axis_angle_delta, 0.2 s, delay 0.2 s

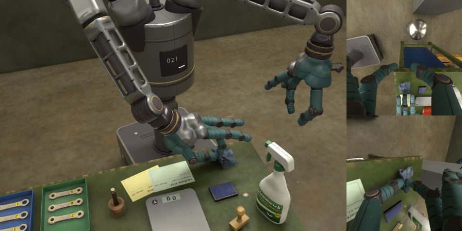R 773 -139 45, 12 64 -76, 15 74 65, 0, tips 0 -16 231, 37 136 228, 0 12 233, -37 125 232. L 825 172 142, 0 -14 -99, 98 -19 3, 43, tips 0 37 232, 37 -164 206, 0 -34 235, -37 -164 207. Camera 1539 -636 966, -71 31 -63, 44 89 -5

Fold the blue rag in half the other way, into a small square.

right position: -0.1 -0.5 -0.3; rotation: -0.83 0.39 -0.41 0.2; thumb: 0.0 2.0 -0.9; index: 0.0 0.6 -0.4; middle: 0.0 -3.1 -1.5; ring: 0.0 0.0 0.0
left position: 0.0 0.0 0.0; gripper: 4.3; thumb: 0.0 -0.1 0.0; index: 0.0 0.0 0.0; middle: 0.0 0.0 0.0; ring: 0.0 0.0 0.0
